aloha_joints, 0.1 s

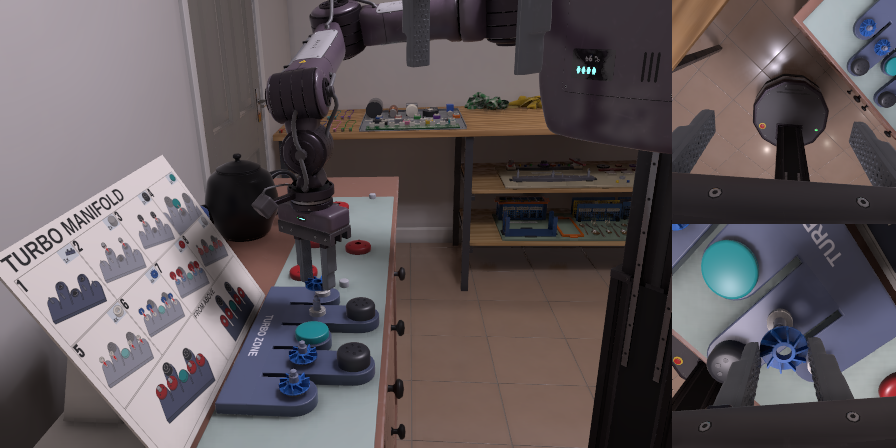R joints 85 56 -102 102 -75 -6 121, 454 -268 82, -1 0 -100, 25 -97 0, 38. L joints 147 9 -131 83 -74 59 151, 506 86 435, 0 0 -100, 0 -100 0, 110. Torso joints 873. Camera 861 425 475, -51 -79 -35, -83 56 -5
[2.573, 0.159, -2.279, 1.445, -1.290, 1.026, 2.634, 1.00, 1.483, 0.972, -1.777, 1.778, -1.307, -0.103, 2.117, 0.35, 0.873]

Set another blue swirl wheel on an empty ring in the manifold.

[2.575, 0.159, -2.276, 1.448, -1.291, 1.026, 2.636, 1.00, 1.460, 0.951, -1.782, 1.748, -1.281, -0.117, 2.106, 0.30, 0.874]
